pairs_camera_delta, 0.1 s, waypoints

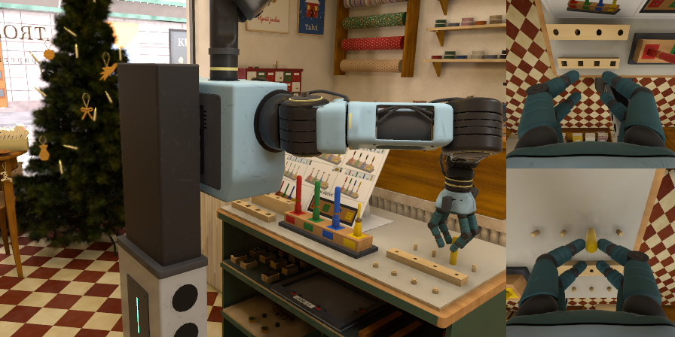R 480 179 1068, -1 97 23, 61 19 -77, 14, tips 19 -14 131, 19 16 131, -19 16 131, -19 -14 131. L 16 -33 1407, -1 98 22, 61 18 -77, 30, tips 18 23 131, 19 -23 131, -19 -23 131, -19 23 131. Base. Camera 481, 1 -97 -23

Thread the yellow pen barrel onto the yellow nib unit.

R: rotation rx=+0.1 ry=+0.0 rz=-0.1 grip=-14 thumb thumb_x=+0 thumb_y=+3 thumb_z=-1 index index_x=+0 index_y=-6 index_z=-2 middle middle_x=+0 middle_y=-6 middle_z=-2 ring ring_x=+0 ring_y=+5 ring_z=-2 | L: position x=+0 y=+0 z=+0 rotation rx=+0.3 ry=+0.1 rz=+0.3 grip=+1 thumb thumb_x=+0 thumb_y=+2 thumb_z=+0 index index_x=+0 index_y=+0 index_z=+0 middle middle_x=+0 middle_y=+0 middle_z=+0 ring ring_x=+0 ring_y=+0 ring_z=+0 | base forward=+0 left=+0 turn_left=+0.0
